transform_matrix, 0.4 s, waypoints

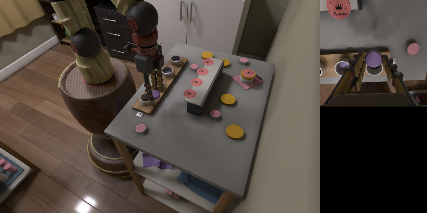R 362 -228 92, 1 0 -100, -38 -92 0, 41. Base. Camera 476 -729 601, -12 64 -76, 99 10 -7
matrix: 0.923 -0.384 0.008 0.362 -0.384 -0.923 -0.004 -0.228 0.009 0.000 -1.000 0.092; gripper: 0.041
base: 0.000 0.000 0.000

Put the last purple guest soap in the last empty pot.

matrix: 0.928 -0.372 0.006 0.354 -0.372 -0.928 -0.009 -0.224 0.009 0.006 -1.000 0.088; gripper: 0.036
base: 0.001 0.000 0.000
